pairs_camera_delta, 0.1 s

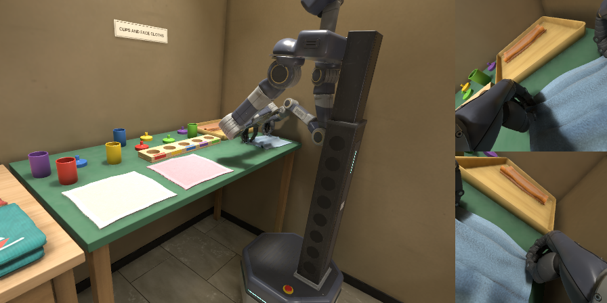R 248 -107 1583, -12 94 31, -76 -29 58, 0, tips 17 46 118, 20 58 124, 4 60 123, -13 59 122, -28 61 110. L 126 -64 1434, -6 92 38, 76 29 -58, 3, tips 17 -42 120, 20 -59 124, 4 -60 124, -12 -60 122, -28 -61 109. Base. Camera 417, 7 -94 -33

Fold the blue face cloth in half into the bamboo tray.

R: position x=+0 y=+3 z=+0 rotation rx=-0.2 ry=+0.0 rz=-0.2 grip=+1 thumb thumb_x=-1 thumb_y=-7 thumb_z=+3 index index_x=+1 index_y=-4 index_z=+0 middle middle_x=+0 middle_y=-2 middle_z=+0 ring ring_x=+0 ring_y=-3 ring_z=+0 little little_x=+1 little_y=-3 little_z=+0 | L: position x=+0 y=+1 z=+0 rotation rx=-0.1 ry=+0.0 rz=-0.1 grip=-3 thumb thumb_x=-1 thumb_y=+1 thumb_z=+1 index index_x=+0 index_y=+5 index_z=-1 middle middle_x=+0 middle_y=+2 middle_z=+0 ring ring_x=+0 ring_y=+5 ring_z=-1 little little_x=+0 little_y=+3 little_z=+0 | base forward=+0 left=+0 turn_left=+0.0
